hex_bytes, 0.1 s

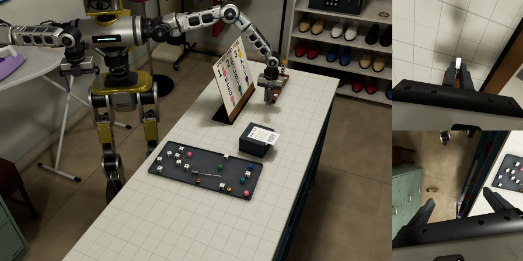R -451 781 1200, 0 100 0, 100 0 6, 110. L 307 1064 1488, -2 100 -4, -92 0 38, 11. Base. Camera 1113, -2 64 77, 100 4 0

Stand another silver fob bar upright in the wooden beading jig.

80080080080080080000075F7FD7F97FE723818FFF800800800
